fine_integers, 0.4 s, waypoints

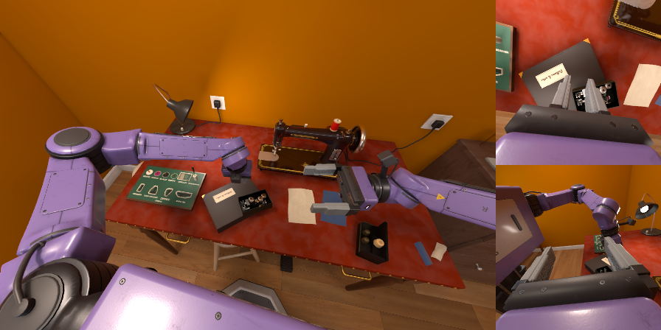R 382 -72 332, -21 97 -7, 98 22 1, 94. L 488 148 138, 24 1 -97, 14 -99 2, 29. Base. Camera 124 20 695, 61 16 -78, 26 -97 0
38162,-7174,33217,-10894,-13650,-10233,9400,48785,14753,13838,31043,2278,3760,2926,0,0,0

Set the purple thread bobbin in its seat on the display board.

38193,-7182,33213,-10895,-13651,-10240,9400,46553,5054,11644,30176,8309,1232,2926,9,0,1
